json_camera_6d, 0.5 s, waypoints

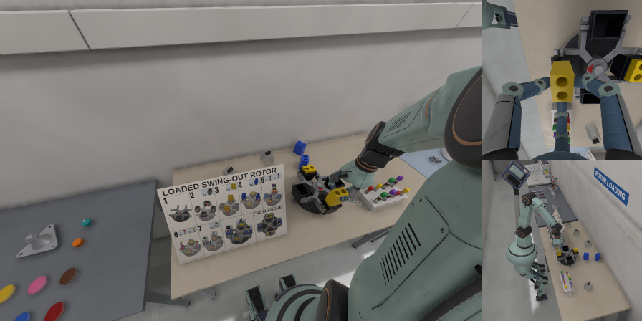R 371 116 590, -1 68 73, 27 -71 66, 37, tips 0 -26 146, 24 14 146, -23 13 146. Base. Camera 683, 0 -69 -73
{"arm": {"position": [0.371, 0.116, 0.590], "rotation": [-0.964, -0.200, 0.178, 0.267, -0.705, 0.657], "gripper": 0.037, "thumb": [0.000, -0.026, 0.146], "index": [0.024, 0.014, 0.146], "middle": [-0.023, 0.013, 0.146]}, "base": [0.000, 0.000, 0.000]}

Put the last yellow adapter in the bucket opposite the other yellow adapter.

{"arm": {"position": [0.371, 0.145, 0.621], "rotation": [-0.966, -0.178, 0.188, 0.258, -0.711, 0.654], "gripper": 0.022, "thumb": [0.000, -0.020, 0.144], "index": [0.016, 0.009, 0.143], "middle": [-0.015, 0.009, 0.143]}, "base": [0.000, 0.000, 0.000]}
